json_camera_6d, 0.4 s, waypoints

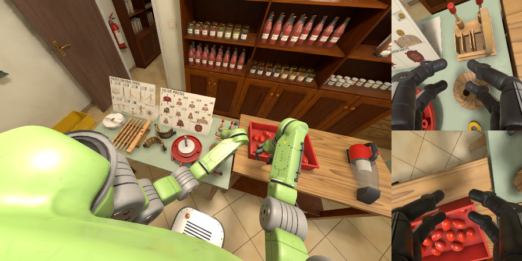R 368 146 699, 0 59 81, -85 -43 32, 34, tips 18 -25 147, 18 25 147, -18 25 147, -18 -25 147. L 177 29 843, -6 -2 100, 86 51 6, 27, tips 18 22 146, 18 -22 147, -18 -22 147, -18 21 146. Base. Head 22 54. Camera 861, 0 -59 -80
{"right": {"position": [0.368, 0.146, 0.699], "rotation": [-0.531, 0.687, -0.496, -0.847, -0.427, 0.315], "gripper": 0.034, "thumb": [0.018, -0.025, 0.147], "index": [0.018, 0.025, 0.147], "middle": [-0.018, 0.025, 0.147], "ring": [-0.018, -0.025, 0.147]}, "left": {"position": [0.177, 0.029, 0.843], "rotation": [0.513, -0.858, 0.014, 0.856, 0.512, 0.062], "gripper": 0.027, "thumb": [0.018, 0.022, 0.146], "index": [0.018, -0.022, 0.147], "middle": [-0.018, -0.022, 0.147], "ring": [-0.018, 0.021, 0.146]}, "base": [0.000, 0.000, 0.000], "head": [0.388, 0.934]}

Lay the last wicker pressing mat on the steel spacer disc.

{"right": {"position": [0.368, 0.146, 0.700], "rotation": [-0.531, 0.686, -0.497, -0.847, -0.428, 0.315], "gripper": 0.034, "thumb": [0.018, -0.025, 0.147], "index": [0.018, 0.026, 0.147], "middle": [-0.018, 0.026, 0.147], "ring": [-0.018, -0.026, 0.147]}, "left": {"position": [0.245, -0.007, 0.870], "rotation": [0.280, -0.947, 0.156, 0.953, 0.254, -0.164], "gripper": 0.027, "thumb": [0.018, 0.022, 0.146], "index": [0.018, -0.021, 0.146], "middle": [-0.018, -0.022, 0.147], "ring": [-0.018, 0.021, 0.146]}, "base": [0.000, 0.000, 0.000], "head": [0.388, 0.934]}
